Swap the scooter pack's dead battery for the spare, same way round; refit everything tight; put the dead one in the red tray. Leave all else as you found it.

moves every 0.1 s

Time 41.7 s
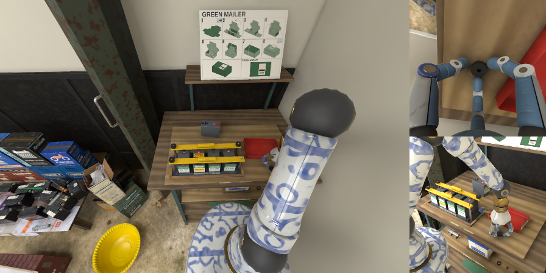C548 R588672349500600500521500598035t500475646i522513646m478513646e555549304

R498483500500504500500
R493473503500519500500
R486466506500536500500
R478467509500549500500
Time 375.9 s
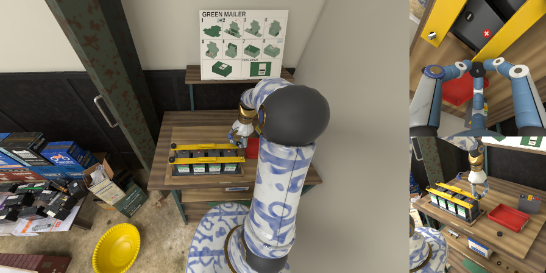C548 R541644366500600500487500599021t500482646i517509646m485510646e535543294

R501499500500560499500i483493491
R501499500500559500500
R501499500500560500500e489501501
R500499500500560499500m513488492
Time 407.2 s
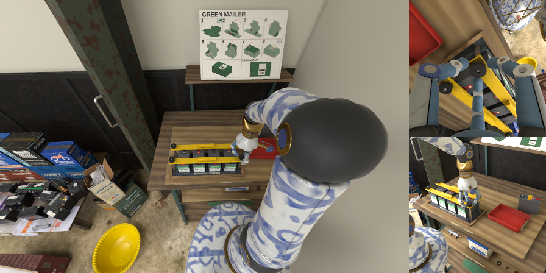C548 R542644346500600500417500444034t500475646i522513646m478513647e536537278

R500500500500439501500
R500500500500443500500
R501500500500464500500
hold
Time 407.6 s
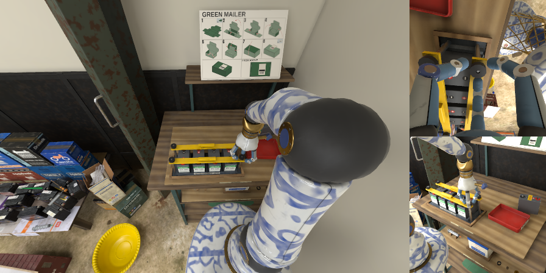C548 R543644346500600500468500405034t500475646i522513646m478513647e536537278

R500500500500498500500
hold
Rt500502500i498499500m502498500
R500499500500501500500t500504500i496498500m504497500
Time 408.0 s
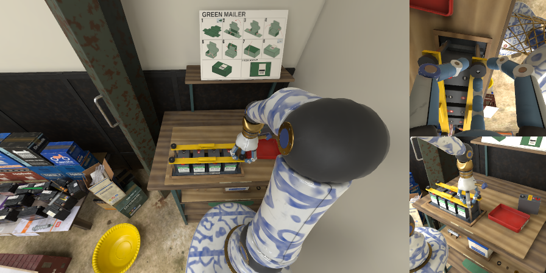C548 R542644346500600500469500405032t500476646i521512646m479512647e536537278

R499499499500502500500
R499500499500504500500t500504500i496498500m505498500
R500500500500508500500t500504500i496498500m504498500
R501500500500527500500t500503499i496498498m504498498
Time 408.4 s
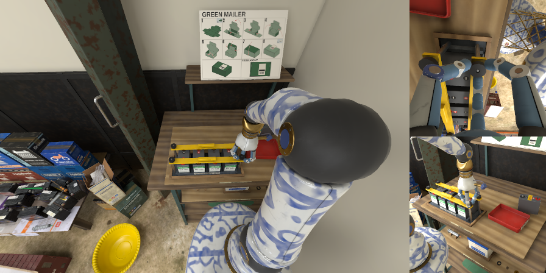C548 R542644346500600500459500409024t500480647i518510647m483510647e536537277

R500500500500547500500t500506497i492495495m508495495
R500500500500557500500t500508495i487493493m512492492
R500500500500559499500t500509495i486494493m513491492e495500501
R500499500500560499500t500510495i485493492m514490492
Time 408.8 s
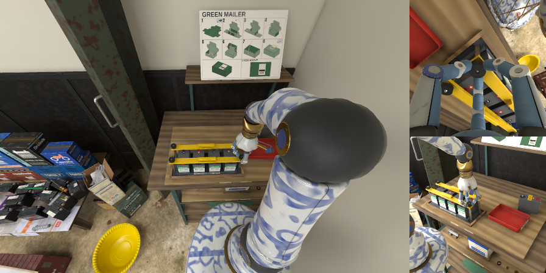C548 R542644346500600500405500467021t500481645i517509645m484510645e536538278

R500499500500560499500t500510496i484493492
R501499500500560500500
R500499501500560500500i484494492
R500499500500560500500m515490491
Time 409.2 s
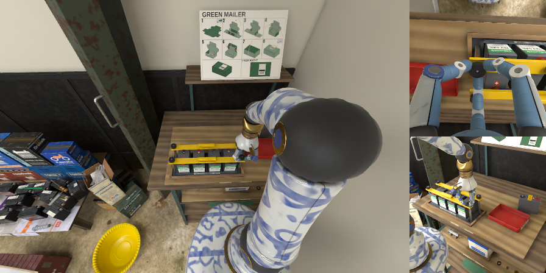C548 R542644346500600500414500551021t500481645i517509645m484510645e535538278

R501499500500560499500
R501499500500560499500
R500499500500560500500
R501499500500560500500i484494492m514489492
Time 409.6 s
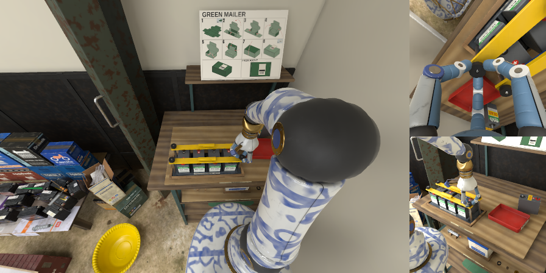C548 R542644346500600500473500596021t500481645i516509645m484510645e534538278

R501499500500559499500
R500499500500559499500
R501499500500560500500e495501500
R501499500500560500500
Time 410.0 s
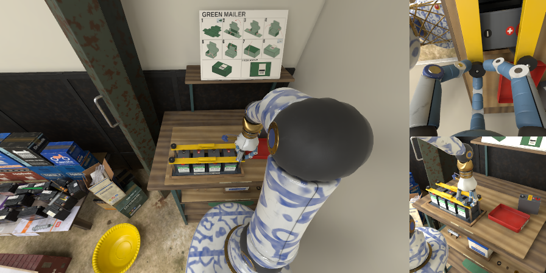C548 R542644346500600500564500577021t500481646i516509645m484509646e533538278

R500499499500560499500
R500499499500560499500
R500499499500560499500
R500499500500559500500
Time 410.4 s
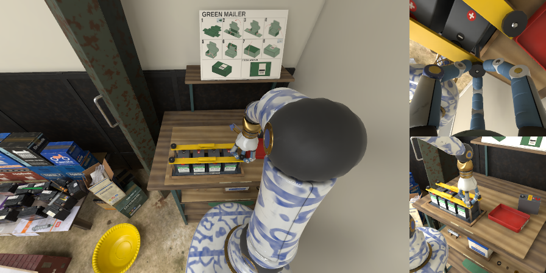C548 R542644346500600500600500501021t500481646i516509645m484509646e532538278

R500499500500560500500
R500499500500560499500
R500500500500560499500t500511495i485495493m515490491e493500500
R500500500500560499500
